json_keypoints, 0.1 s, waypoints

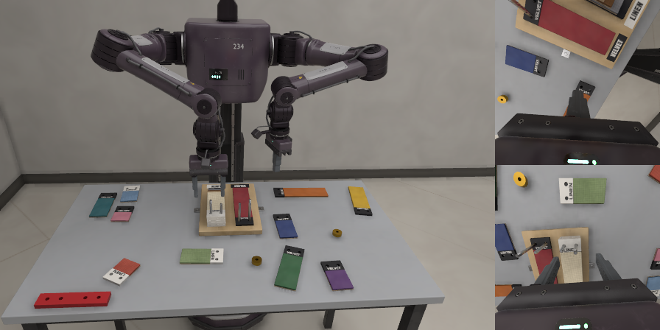R 436 -71 972, 0 0 -100, 2 -100 0, 70. L 288 163 972, 0 0 -100, -96 -28 0, 0. Base. Camera 1356 -55 1553, -88 10 -47, 9 100 3
{"right": {"points": [436.0, -71.0, 1091.6, 435.1, -25.7, 971.7, 436.7, -115.7, 971.5]}, "left": {"points": [288.6, 162.7, 1092.4, 278.6, 159.9, 972.5, 297.8, 165.6, 972.4]}, "base": [0.0, 0.0, 0.000]}

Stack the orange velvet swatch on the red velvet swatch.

{"right": {"points": [464.6, -73.5, 1092.0, 451.4, -30.2, 972.1, 477.3, -116.4, 971.9]}, "left": {"points": [272.1, 183.1, 1073.3, 241.9, 178.4, 953.4, 301.1, 188.0, 953.1]}, "base": [0.2, 0.0, 0.000]}
